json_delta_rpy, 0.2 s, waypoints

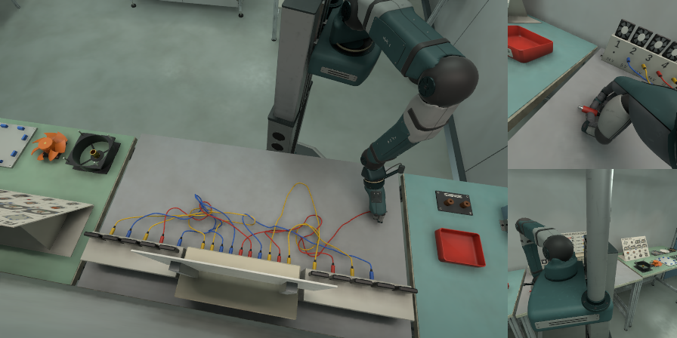R 370 -343 -4, 36 7 -93, 21 -98 0, 1, tips 18 34 106, 18 57 108, 7 43 68. Base. Camera 68 -780 943, -19 40 -90, 92 39 -1

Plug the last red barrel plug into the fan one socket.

{"arm": {"position": {"x": 4.8, "y": 0.3, "z": -0.2}, "rotation": {"roll": 2.2, "pitch": -9.4, "yaw": -8.4}, "grip": 0.00, "thumb": {"thumb_x": 0.3, "thumb_y": 1.2, "thumb_z": -1.2}, "index": {"index_x": 0.2, "index_y": -2.7, "index_z": -1.2}, "middle": {"middle_x": 0.0, "middle_y": 0.5, "middle_z": -1.0}}}
